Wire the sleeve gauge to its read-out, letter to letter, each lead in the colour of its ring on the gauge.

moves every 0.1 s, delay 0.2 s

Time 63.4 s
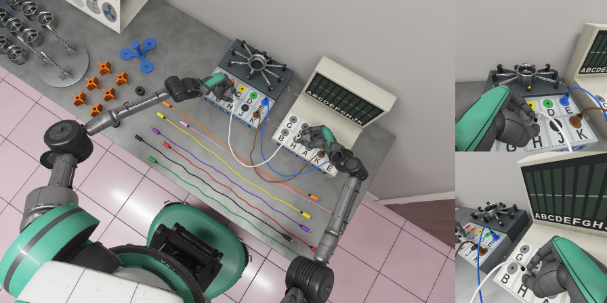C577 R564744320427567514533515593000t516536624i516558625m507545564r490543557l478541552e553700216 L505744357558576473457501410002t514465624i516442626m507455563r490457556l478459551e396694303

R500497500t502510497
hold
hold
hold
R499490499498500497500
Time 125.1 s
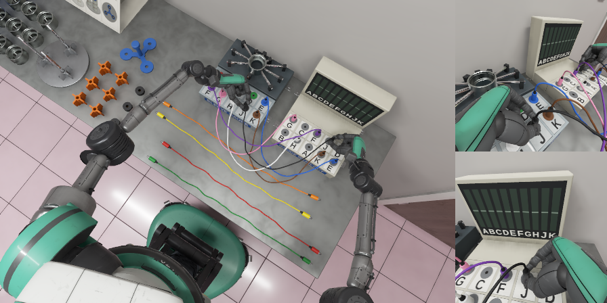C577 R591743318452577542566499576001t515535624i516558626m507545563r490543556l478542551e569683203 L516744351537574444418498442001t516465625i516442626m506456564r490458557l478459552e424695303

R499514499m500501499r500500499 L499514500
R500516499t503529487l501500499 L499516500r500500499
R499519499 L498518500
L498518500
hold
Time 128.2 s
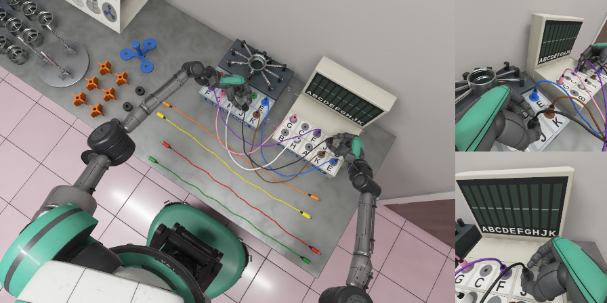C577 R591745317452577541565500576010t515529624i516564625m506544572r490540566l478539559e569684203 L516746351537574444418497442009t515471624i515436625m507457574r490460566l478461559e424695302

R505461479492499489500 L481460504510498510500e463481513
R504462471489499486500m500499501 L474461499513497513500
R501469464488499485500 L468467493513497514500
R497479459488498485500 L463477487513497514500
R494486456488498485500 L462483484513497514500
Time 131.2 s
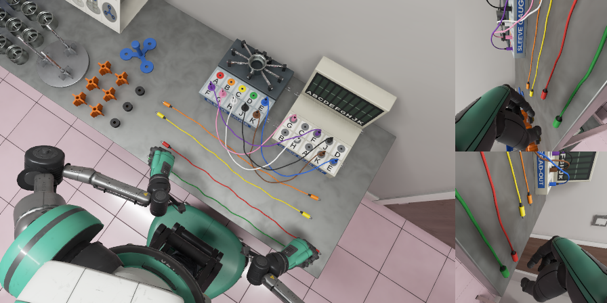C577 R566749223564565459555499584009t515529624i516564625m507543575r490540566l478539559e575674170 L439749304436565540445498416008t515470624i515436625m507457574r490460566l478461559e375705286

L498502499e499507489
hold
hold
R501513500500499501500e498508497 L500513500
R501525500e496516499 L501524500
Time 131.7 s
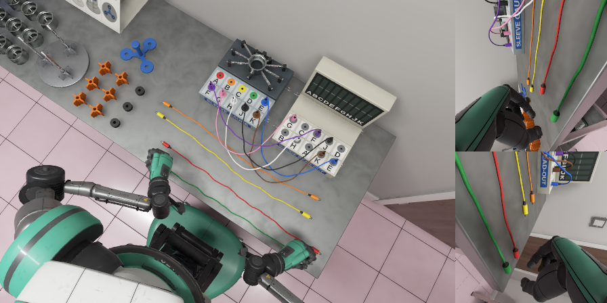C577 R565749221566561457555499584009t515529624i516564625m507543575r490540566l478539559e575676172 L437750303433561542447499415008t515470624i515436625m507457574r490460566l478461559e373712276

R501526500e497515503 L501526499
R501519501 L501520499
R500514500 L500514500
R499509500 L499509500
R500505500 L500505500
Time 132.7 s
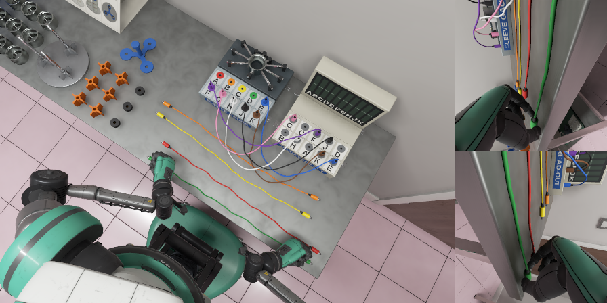C577 R565761221566562458554499584009t514530624i515564625m507543575r490540566l478539559e573682175 L437762303433561542447500415008t514470624i515436625m507457574r490460566l478461559e374715274

Rt501504500i501495500 Lt501495500i500503500
Rt501506500
Rt501506500i501493500 Lt501495500i501504500
Rt501505500i501493500 Lt501495500i501505500
Rt500505500i501492500
Rt501504499i501493498m500500499 Lt500499500i500502500
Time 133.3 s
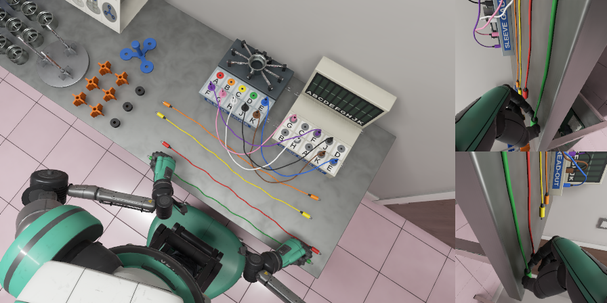C577 R565761222567562458554499584003t515535625i515562627m507543575r490540566l478539559e573682175 L437762303433561542447500415003t514465624i515438626m507457574r490460566l478461559e374715274

Rt501508497i502489496m500500498r500500498l501500499 Lt501495498i501506498
Rt502512495i503485494m500500497r500500497l501500497 Lt502491497i502510497m500500497r500500497l501499498
Rm500500497 Lt502489496i502513496
Rt501512496i503484494m500500497r500500497 L499502499i502512496m500500497r500500497l501499497
Ri503484495m500500497r500500497l501500498 Lt501490497i502513496m500500497r500500497
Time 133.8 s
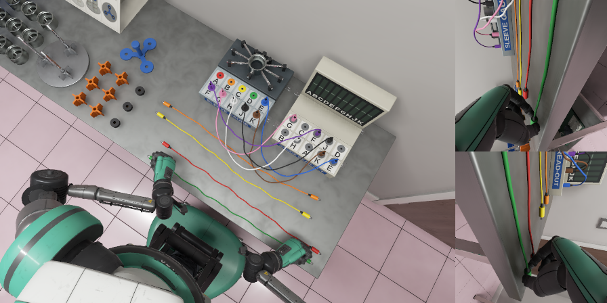C577 R565761222567562458554499584000t515536624i515561627m507543573r490540564l479539558e573682175 L437762303433561542447500415001t515463624i515438626m507457573r490460565l479461559e374715274

Rm500500497l501501498 Lm500500497r500500497l500500498
Rm500500497r500500497l500500498 Lm500500497r500500497l500500498
Rm500500497l500500498
R501500499 L500499500m500500497r500499497l500499498
R503490503501500504500m500500497r500501497l500501498 L501488502498500497500
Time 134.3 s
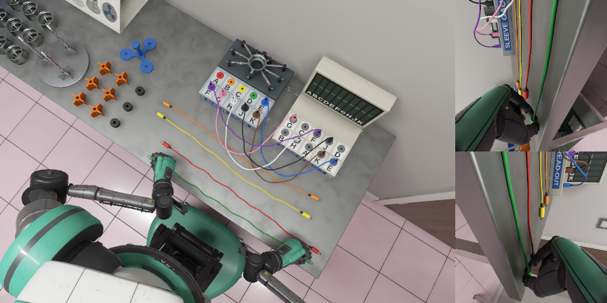C577 R565761222567562458554499584000t515537624i515560627m507544568r490540560l479540555e573682175 L437762303433561543447500415000t515463624i515439626m507457568r490460561l479460555e375715274

R507477509504500507500 L504473505496500494500
R511465518508501510500t501510497i502487495m500500497 L511459511494499489500t501493498i502509497m500500497r500499498l500499498
R513460524510501513500t501507498i501491497m500501498r499501499l500501499 L517453516492499486500t500496499i501506498m500499498r500499499
R515460529511501514500t500506499i500492498m500501500r499501500l500501500 L524454520491499484500m500499500r500499500l501500500e505491515
R517463532511501515500m500500502r500501501l500500501 L528458523491499484500r500499501e512495515
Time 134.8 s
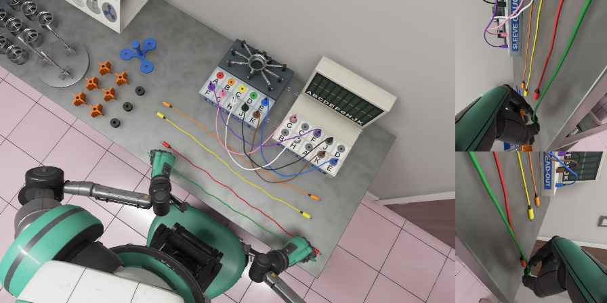C577 R567753225561569461555499584001t515536624i516559626m507544564r490541557l479541552e574676168 L440753305438568539447500415000t515463624i516439626m507456565r490459558l478459553e373712276

R518466535511502515500t501507498r500500502 L532463525491499484500m499500502r500500502l501501502e518501514
R518468536511502515500t501508498m500500502l501499502 L534467527491499484500
R518470538511501514500 L536470528492499483500
R518472539512501514500r500500501 L538473529492499483500
R518476540512501515500 L539477529492499484500t501494498m500500501
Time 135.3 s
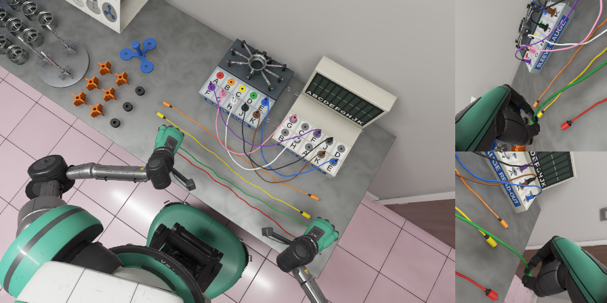C577 R575736242539589475557498582002t515535625i515559627m507544565r490542558l478541553e573666158 L455733316459588525449501414001t514464625i516440625m506456565r490459559l479459553e380711283

R519478541511501515500t501509497i501491497 L540480530491499484500t501492498i501507498
R519481542511501514500t502510497i502490497r500501499l500500499e505492517 L541483530491499483500t501491497i501508497m500500499r499499499l500500499
R519483543512502514500t502511497i502489496m500500499r500501498l500501498e505494520 L541486531492499483500t501490497i501509497m500499498r499499498l500499498e532499509
R520485543512502514500t502512496i502488496m500500498e504497522 L541490531492499483500t501489497i501511497
R519488543511502515500t501513496i502487495r500501498 L542491532492499483500t501489496m500499498r500499498
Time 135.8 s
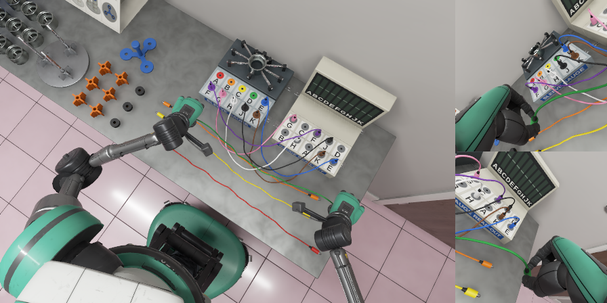C577 R583724264514599493559497580002t515535625i516559626m507544566r490542559l479540554e575663163 L476722331486599509451502413001t515464624i516440625m506456566r490459559l479459554e397713289

R519493544511501515500t501514495i502486495m500501498l500501499 L543498531492499484500i502512496l500500499
R520498545511501514500t501513496 L543501532492499484500
R520504544511501514500r500500499 L542507532492498483500
R519509544512502514500 L542511531492498483500
R518518541512502514500 L540520529492498484500
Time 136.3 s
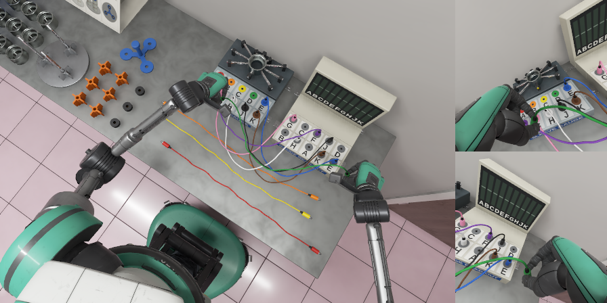C577 R592718288488599512562498578002t515535625i516559626m507545564r490543557l478542551e576663177 L499718346514599494453501412001t514464624i516440625m506455563r490457556l478458551e414711292

R516527537511502514500 L536526527492498484500
R513535528511502514500 L529535522492498483500
R509539519511502514500 L521539517492499483500e506499498
R506538509511501514500 L510539510492499484500e498502498
R503531503510501513500 L502532506493498485500e496506495
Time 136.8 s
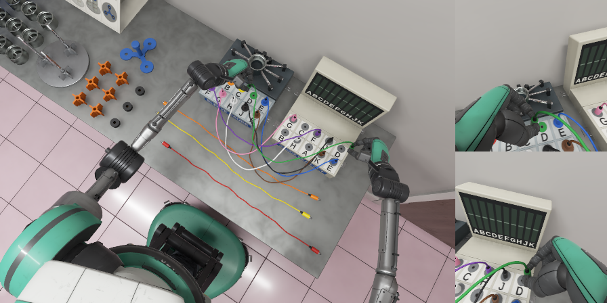C577 R599727309464588531564499577002t515535625i516559626m507545563r490543556l478542551e574673195 L520728360542588479456500410001t514464624i516441625m506455563r490457556l478459551e428708292

R501519499507501509500 L498521502496498490500
hold
Rt502510497i502490497 L499501500t502491498i501507498
Rt502507498i501493498m500499500r500500501l501499500 Lt501494499i500504499m500501501
Rm500499502l501499501 Lm500501502r500500501l501500501
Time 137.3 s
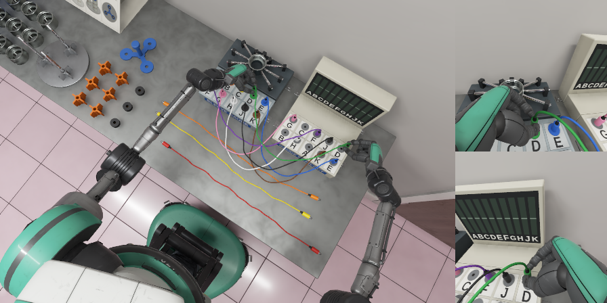C577 R601739312449575543566501576002t515535625i516559626m507545563r490543556l478542551e569685200 L523740363560575472457500410001t514464624i516441625m506455563r490457556l478459551e428710291

Rt501508498r500499502l501499502 Lt501494498r500501502l501501502
R500502499m499499502 L500502499499500501500m500500502
R499506499499501500500 L501505497499500504500
R499508500 L502507496499500505500e499496504
R499508500 L501507498e497496505
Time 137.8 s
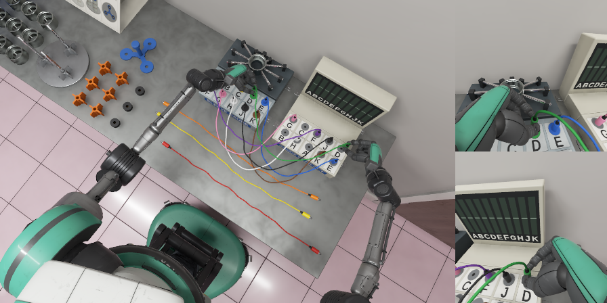C577 R601739311450575543566501575002t515535625i516559626m506544565r490542558l479541553e569685200 L523741362559576472458499409001t515464624i515439626m506456565r490458558l479459553e428709291

R500506500 L499507500e496498503
R500505500 L500505500
R500504500 L500504499
R500505500 L500505499
R500505500m500500501r500500501 L500505500t501494498i501507498r500500501
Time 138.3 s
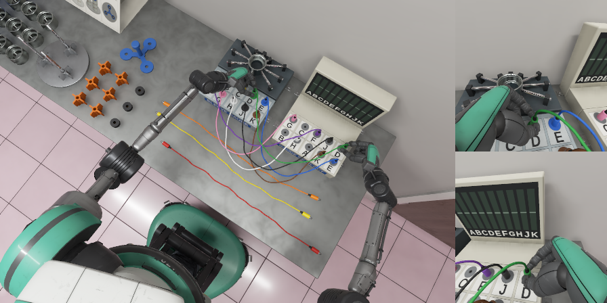C577 R601743311450575543566501575001t515535625i516559626m506544566r490542558l479541553e568686201 L523744362556578471458497409001t515464624i515439626m506455566r490458558l479460553e428708292

Rt500510497i501491497 L500504500t500492498i501508498r500499500
Rt501511497i502490497m500501499r499500499 Lt501491497i502509497m500500499r500499499l500499499
Rt501512496i502489496m500501498r499501498l500500499 Lt501490497i502510497m500500498r500499498
Rt501513496i502488496l500501498 Lt501489497i502511497l500499498
R499503499t501521492i503481492l500500499 L500503500t501481493i502518493l500500499
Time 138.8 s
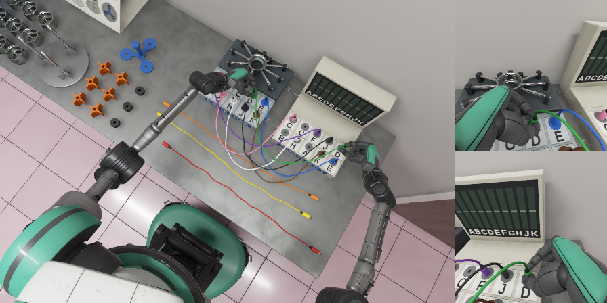C577 R601744312450575543566501575001t516535625i516559626m506544566r490542559l479541553e568687202 L523745362556578471458497409001t515464624i516440625m506455565r490457558l479459553e428709292

R499504500t503529487i505472487 L500505500t502473488i504526488
R499507499t503530487i506471487m500500499r500500499 L499508499t503473488i505527488m500500499
R499510499i505471487l500500499 L499511499t503473488r499500499
R500513499 L499514499
R499516499 L499517498
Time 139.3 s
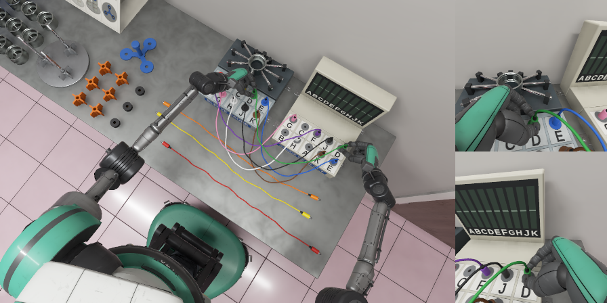C577 R600744311450575543566501575000t516536624i516559626m506545564r490543557l478541552e568687202 L523745362557577472458498409000t515463624i516441625m506455564r490457557l478459551e428709292

R499515499 L499516499
L499515499
hold
Rt500528487i504470485m500500499r500501499
hold
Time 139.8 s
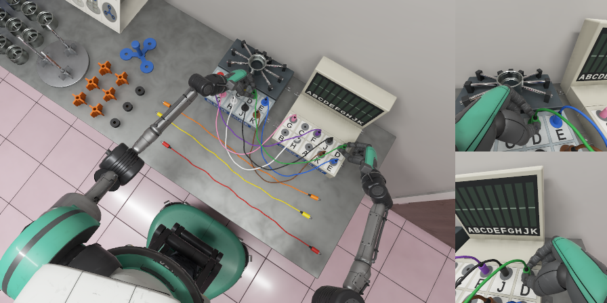C577 R600746311450574545567500575000t517537624i517559626m506545564r490542556l478541551e567689203 L523747362558577473458499409000t517463624i516440625m506455563r489457556l478459551e428709291

R499509499t500524490i504473488l500501500 L499510498t501477490i504523490m500499499r500499499l500499499
R499502499t499522491i503476490 L499502498t501480492i504521492
R500499499t499519492i503477491 L499498499t500482493i502519492
R500498498t500518493i504479492l501500500 L501496499t499484494i499518493
R500498498t501518493i504480492 L500496499i500517493
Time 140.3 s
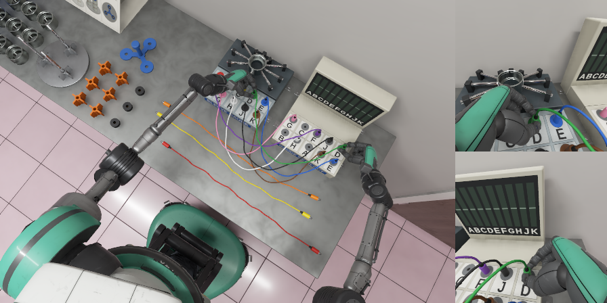C577 R600746311450575544566500575000t516537624i515559626m506545563r490543556l478542551e567688202 L523747362557577472458498409000t518462624i520440626m506455563r490457556l478458551e427709291

Rt501517494i503481493 Lt502485494
Rt500509497i500490497 L499497499t501492498i500509498
Rt499500500i499500500l499500500 Lt501500500i500501500
Rt500499500i499501500 Lt501501500i501500500
Rt500499500i499501500 Lt501502500i501499500
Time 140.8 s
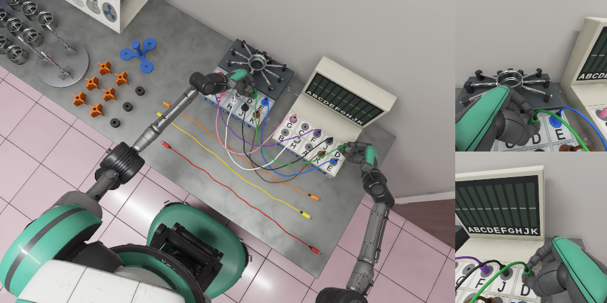C577 R600745311450575543566501575001t515536624i517560626m506545563r490543556l478542551e568688201 L523746361556578471458497409001t516463624i516439626m506455562r490457556l478458550e427709291

Rt500498500i499501500 Lt500502499i500499499
Rt501497499i500502499 Lt500503500i500498499
Rt500495500i499504499m500499504r500498504l501500502
Ri499503499l502498505
Rt500498500i500501499m500499508r500498507l502498506 Lt500503500i499500500m500501504r500501502l500501501
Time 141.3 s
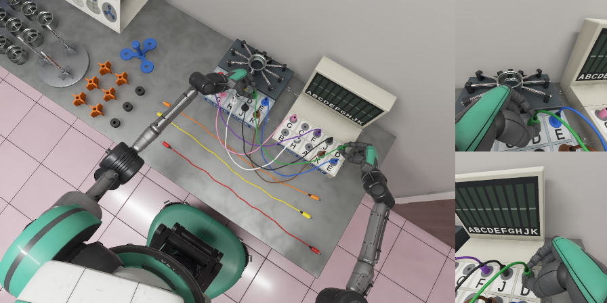C577 R600745311450575543566501575005t515534624i516563627m506545563r490543556l477542551e568688201 L523746361556578471458497409005t516466624i517436626m506455562r490457556l478458550e427709291

Ri500499500r500500504l501499503 Li499501500m500502507r500502506l501503503
Rr500500504l500500502 Lt499502500m500501508r500502504l501503505
Rm500500502l500500502 Lr501503504l501502506
Rm500500502r500500502 Lt499501500m500499504r501502504l501500504
Rm500500502r500500502 Lm500500502l501500502
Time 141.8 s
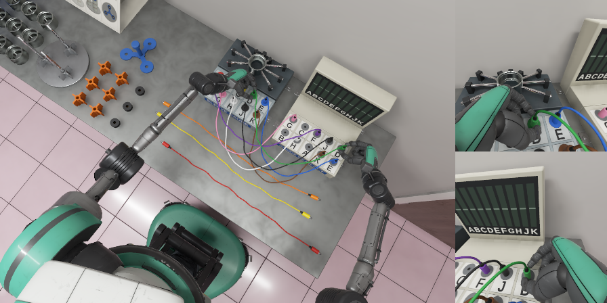C577 R600745311450575543566501575009t515530624i515565626m506543571r490541563l478540556e568688201 L523746361556578471458497409008t516469624i516436625m506456568r490459560l478460553e427709291

Rm500500502l500500501 Lm500500502r500500502l501500502
R501494498r500499501e503494497 L497494500m500500502r499500502l500500502
R503485496r500499501e506489493 L493484502
R504474493498499496500m500501501l501499501 L487473503502501503500l500500501
R502468489494498491500 L482465502506501509500r500499501
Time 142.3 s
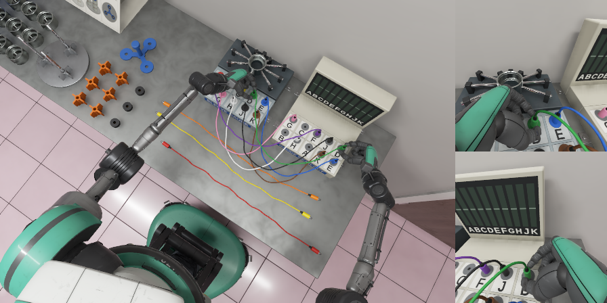C577 R600744311450575543566501575008t515530624i515564626m506543573r490541565l478540559e568687201 L523745361556578471458497409009t515470624i516436625m507456573r490461564l479461558e427709291

R499464485490498487500 L477463500509502514500m500501501
R496465482489499485500 L473465498510502516500i499500500
R493468478489499484500 L468470496509502517500
R488472475488498485500 L465474495509502517500
R484477473488498485500 L463479493509503517500
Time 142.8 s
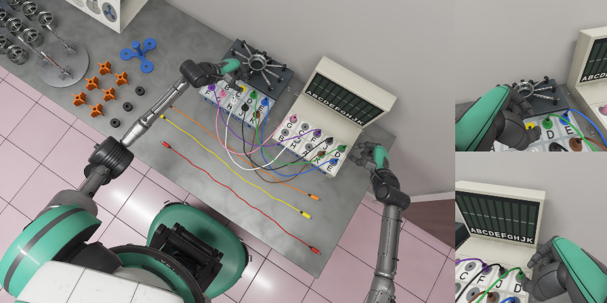C577 R602729305463587533565499576009t515530624i515564626m506544574r490540566l479539560e574673191 L513730362542588479456500410009t515470624i516436625m507457574r490460566l479461559e419707295

R481482472488498485500e503481479 L461484491510503516500
R478488471489498485500 L459489490509503516500
R475493471488498485500 L459494489509502517500e469493502
R474498471488498485500 L459497489509502517500
R473503472488498485500 L459501488509502517500
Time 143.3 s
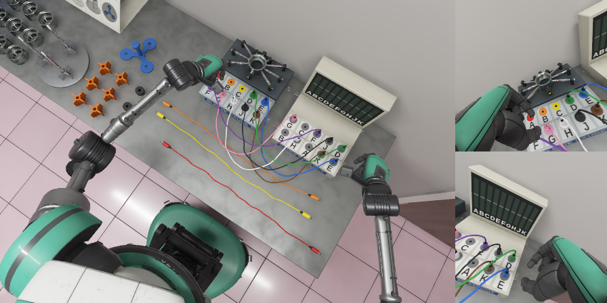C577 R595719290488598514562496578009t515530624i515564626m506544574r490540566l479539560e577663179 L493720359515599495453502412009t515470624i515436625m507457575r490460566l479461559e406704299

R473509472487498485500 L459506487509502517500
R473511474488498485500 L460509487509502517500
R474515475488498485500 L461513487509502516500
R474519476488498485500 L462516487509502516500
R475522478488498485500 L463520487509502517500
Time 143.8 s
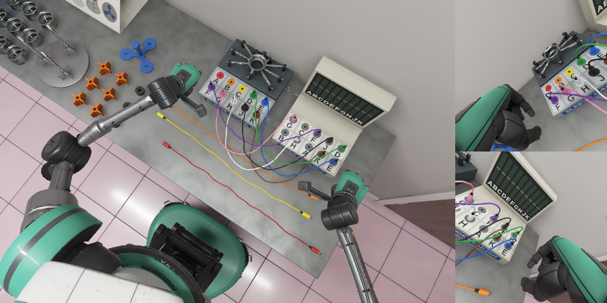C577 R582721275515599494559495581009t515530624i515564626m506544574r490540566l479539560e576661173 L471721353486598511449503414009t515470624i515436625m507457575r490460566l479461559e390701297

R476525479488498485500 L465523487509502517500
R478529481488498485500e499508527 L468527488510502516500
R481531484488498485500 L472532489510502516500
R485533488488499484500 L477536491509502516500
R488534491488499484500 L483537493509502516500
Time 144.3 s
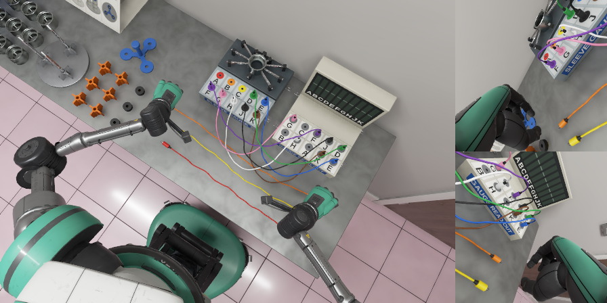C577 R570734262544586475555496584009t515530624i515564626m506544574r490540566l479539560e576666184 L449733347457585530445502416009t515470624i515436625m507457575r490460566l479461559e374698291

R492532495488498485500 L489534495509501517500
R495527498488498485500 L495530496510501517500
R497518500491499488500 L499520497508501513500
R499508500 L500510499
hold
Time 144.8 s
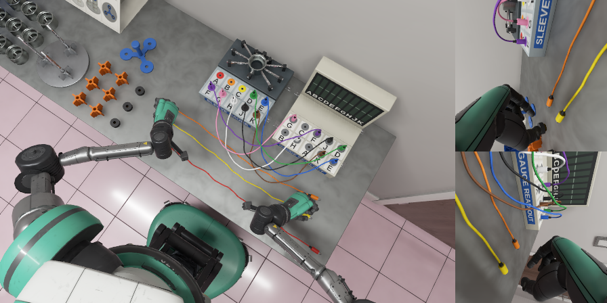C577 R567748258564567462552499585009t515530624i515564626m506544574r490540566l479539560e573674198 L442748345438566543443500418009t515470624i515436625m507457575r490460566l479461559e375703288

R500500499500500500500
hold
R500506500 L501506499
R501518501e497506506 L502519500
R501525500e495509508 L502526499
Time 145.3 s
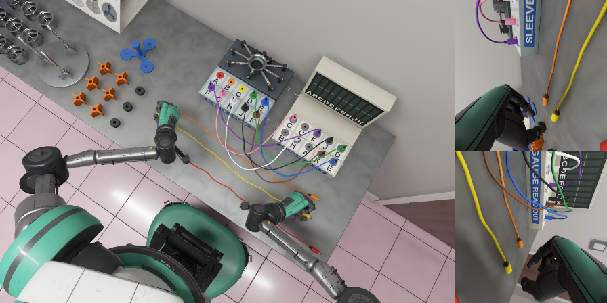C577 R566749258568561459552499586009t515530624i515564626m506544574r490540566l479539560e571676202 L442750344435561546442499418009t515470624i515436625m507457575r490460566l479461559e377705287

R501522500 L501523500
R500516500 L500516500500500500500
R499512499 L499511500
R499507499 L500507500
R500504500 L500504500
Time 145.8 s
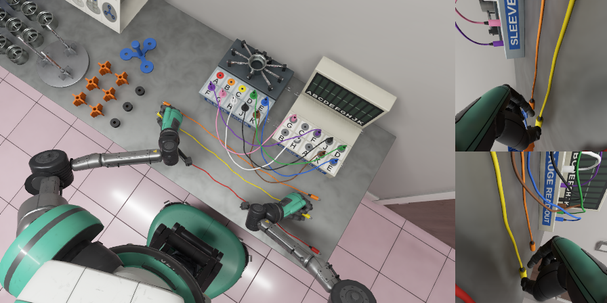C577 R567759258568561459552499586009t515530624i515564626m506544574r490540566l479539560e569680204 L443760344435561545442499418009t515470624i515436625m507457575r490460566l479461559e379708286

hold
Li500501500
Rt500502501i500496500 Lt501495499i501505499m500500498r500500499l500500499
Rt501504500i501494500 Lt501496499m500500497r500500497l501500497
Rt501505500i501493500 Lt501496499m500500497
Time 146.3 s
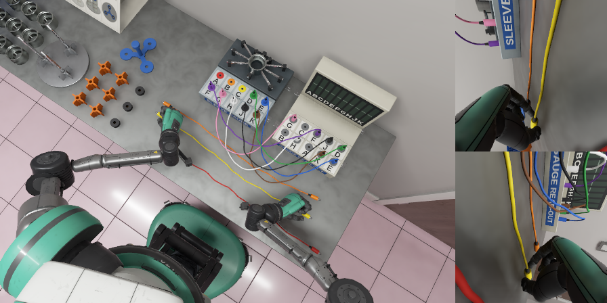C577 R567761258568561460552499586009t515530624i515564626m506544574r490540566l479539560e569681205 L442762344435561546442499418009t515470624i515436625m507457575r490460566l479461559e380709285

Rt500506499i501492499 Lt501497500i501504499m500500497r500500497
Rt500505500i501491499 Lt501496499i501505498m500500497r500500497l500500498
Rt500501500i501494499 Lt501495499i501506498m500500497l500500498
Rt501504499i502490497m500500499r500500499l500500499 Lt501494498i501506498m500500497r500500497l501499498
Rt501509497i502486495m500500497r500500497l500500497 Lt501493498i501506498m500500497r500499497l501499498
